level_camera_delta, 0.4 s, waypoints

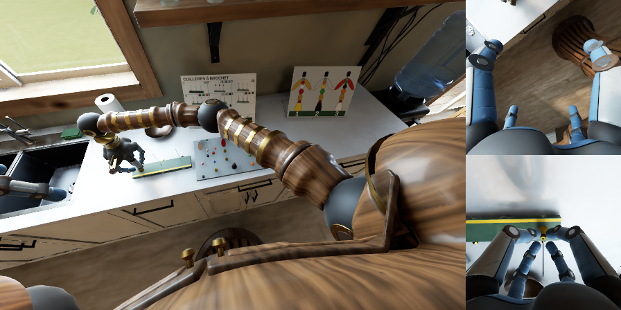R -473 676 375, 0 100 0, -84 0 54, 22, tips 0 -21 178, 21 0 179, 0 21 179, -21 0 178. L -408 266 41, 0 100 0, 90 0 44, 195, tips 0 110 179, 110 0 179, 0 -110 179, -110 0 179. Base. Camera 750, 0 84 54, 100 0 0

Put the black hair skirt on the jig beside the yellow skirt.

R507408500500500500501t500500501i500500500m500500500r500500500 L500500500r500500500 B500500500
